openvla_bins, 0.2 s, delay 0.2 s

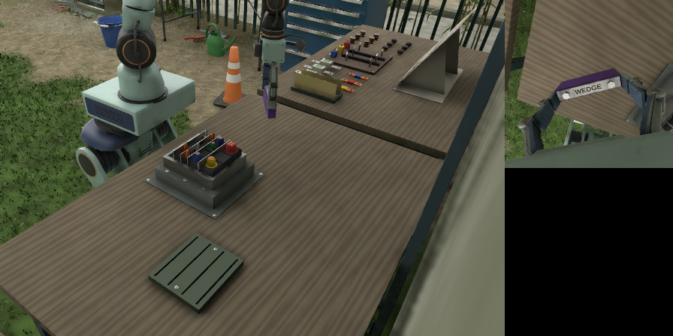R 49 -221 1190, -4 80 60, 10 60 -79, 118. Base. Camera 660, 5 -80 -60

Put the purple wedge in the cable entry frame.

111 132 96 126 144 141 202 128 128 128
